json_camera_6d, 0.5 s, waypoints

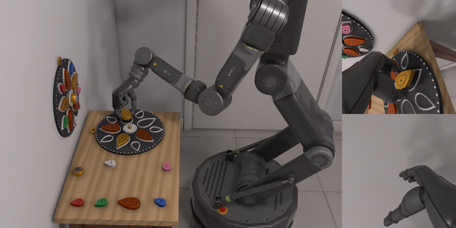R -152 -610 1408, -80 50 -33, -59 -58 57, 96, tips 15 -12 123, 21 106 124, 4 106 125, -13 107 122, -28 104 102. L -173 -4 1457, 12 96 25, 96 -17 23, 22, tips 15 -20 124, 14 -69 125, 7 -45 62, -10 -43 56, -22 -42 51. Base. Camera 1685, 0 -79 -61
{"right": {"position": [-0.152, -0.610, 1.408], "rotation": [-0.094, -0.649, -0.755, -0.586, -0.577, 0.569], "gripper": 0.096, "thumb": [0.015, -0.012, 0.123], "index": [0.021, 0.106, 0.124], "middle": [0.004, 0.106, 0.125], "ring": [-0.013, 0.107, 0.122], "little": [-0.028, 0.104, 0.102]}, "left": {"position": [-0.173, -0.004, 1.457], "rotation": [-0.267, -0.209, 0.941, 0.957, -0.174, 0.233], "gripper": 0.022, "thumb": [0.015, -0.020, 0.124], "index": [0.014, -0.069, 0.125], "middle": [0.007, -0.045, 0.062], "ring": [-0.010, -0.043, 0.056], "little": [-0.022, -0.042, 0.051]}, "base": [0.000, 0.000, 0.000]}

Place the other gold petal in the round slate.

{"right": {"position": [-0.152, -0.611, 1.408], "rotation": [-0.094, -0.648, -0.756, -0.586, -0.578, 0.568], "gripper": 0.096, "thumb": [0.015, -0.012, 0.123], "index": [0.021, 0.106, 0.124], "middle": [0.004, 0.106, 0.125], "ring": [-0.013, 0.107, 0.122], "little": [-0.028, 0.104, 0.102]}, "left": {"position": [-0.172, 0.008, 1.467], "rotation": [-0.239, -0.220, 0.946, 0.966, -0.158, 0.207], "gripper": 0.006, "thumb": [0.016, -0.036, 0.121], "index": [0.017, -0.054, 0.122], "middle": [0.007, -0.045, 0.062], "ring": [-0.010, -0.044, 0.055], "little": [-0.022, -0.042, 0.051]}, "base": [0.000, 0.000, 0.000]}
